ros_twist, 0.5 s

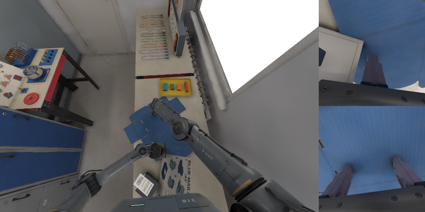R 530 -15 16, 5 3 -100, -47 88 0, 86. L 217 -54 40, 1 -38 -92, 100 -2 2, 0. Base. Head -4 67. Camera 218 -4 924, 39 -3 -92, -7 -100 0

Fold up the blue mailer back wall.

right_twist: {linear: {x: 0.000, y: 0.000, z: 0.000}, angular: {x: 0.00, y: 0.00, z: 0.00}}
right_gripper: {position: 0.086}
left_twist: {linear: {x: -0.013, y: 0.004, z: 0.001}, angular: {x: 0.00, y: 0.00, z: 0.00}}
left_gripper: {position: 0.000}
cmd_vel: {linear: {x: 0.000, y: 0.000}, angular: {z: 0.000}}
head: {pan: 0.00, tilt: 0.00}
